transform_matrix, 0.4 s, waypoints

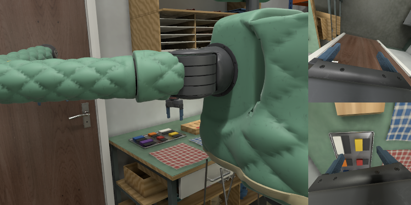R 811 -270 927, 0 0 -100, -98 -19 0, 97. L 755 467 1159, 0 0 -100, 0 100 0, 110. Base. Camera -430 707 1346, 82 -54 -19, -56 -83 -6
right matrix: 0.187 -0.982 -0.003 0.811 -0.982 -0.187 0.001 -0.270 -0.001 0.003 -1.000 0.927; gripper: 0.097
left matrix: -1.000 0.000 -0.002 0.755 0.000 1.000 -0.001 0.467 0.002 -0.001 -1.000 1.159; gripper: 0.110
base: 0.000 0.000 0.000

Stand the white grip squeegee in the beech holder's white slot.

right matrix: 0.563 -0.816 -0.134 0.844 -0.816 -0.574 0.065 -0.265 -0.130 0.073 -0.989 0.909
left matrix: -1.000 0.000 -0.001 0.755 0.000 1.000 0.000 0.467 0.001 0.000 -1.000 1.159
